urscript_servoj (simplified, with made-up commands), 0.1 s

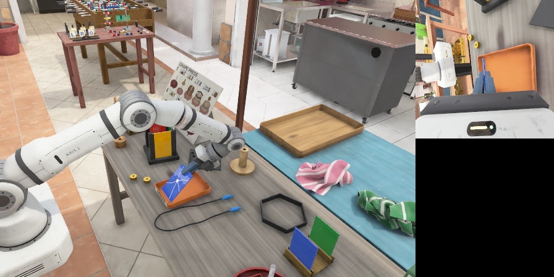R joints 12 62 62 15 103 89, 601 -56 87, -64 40 -65, 69 -7 -72, 3. Torso joints 480. Camera 122 -787 810, 52 66 -55, 80 -60 4
servoj([0.2096, 1.0762, 1.0818, 0.2680, 1.8044, 1.5532])
rq_move(247)
set_torso([0.480])

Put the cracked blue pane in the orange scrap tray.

servoj([0.2094, 1.0869, 1.0770, 0.2677, 1.8000, 1.5524])
rq_move(255)
